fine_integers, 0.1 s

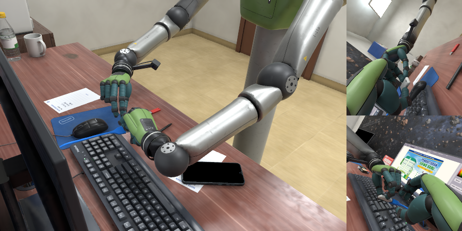R 632 159 120, 22 66 -72, 37 62 69, 25, tips 15 27 124, 24 67 125, 6 66 125, -10 40 66, -21 39 59. L 620 198 89, 33 -69 -65, 12 71 -69, 5, tips 17 -32 106, 19 -60 108, 7 -45 63, -10 -43 56, -22 -42 51. Camera 761 808 558, -33 -76 -56, -92 38 4
63153,15877,11983,6737,27730,11526,2489,1504,2693,12445,2381,6715,12545,602,6649,12542,-965,4039,6624,-2090,3884,5927,62008,19788,8935,-264,25736,-10736,497,1730,-3246,10623,1863,-6030,10802,653,-4454,6295,-1001,-4313,5605,-2204,-4221,5070

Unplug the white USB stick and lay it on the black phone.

63131,16079,12291,5155,28074,11755,1865,1503,2991,12395,2381,6465,12495,602,6449,12492,-971,4059,6622,-2152,3876,5899,61315,19574,9348,-252,25734,-10738,0,1689,-3537,10431,1928,-5486,10503,655,-4456,6286,-1011,-4336,5601,-2168,-4222,5059
